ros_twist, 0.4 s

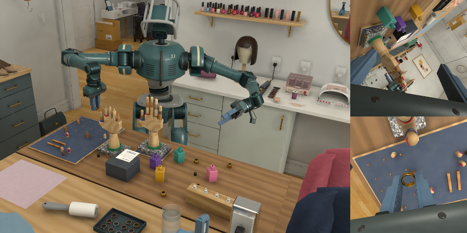R 431 -334 217, 0 0 -100, 83 -56 0, 21. L 546 304 212, 37 -85 -38, 72 0 70, 100. Base. Camera 2016 -13 960, -89 5 -45, 4 100 3

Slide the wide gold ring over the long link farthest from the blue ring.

right_twist: {linear: {x: 0.109, y: 0.134, z: 0.157}, angular: {x: 0.00, y: 0.01, z: 0.09}}
right_gripper: {position: 0.000}
left_twist: {linear: {x: 0.000, y: 0.000, z: 0.000}, angular: {x: 0.00, y: 0.00, z: 0.00}}
left_gripper: {position: 0.100}
cmd_vel: {linear: {x: 0.000, y: 0.000}, angular: {z: 0.000}}
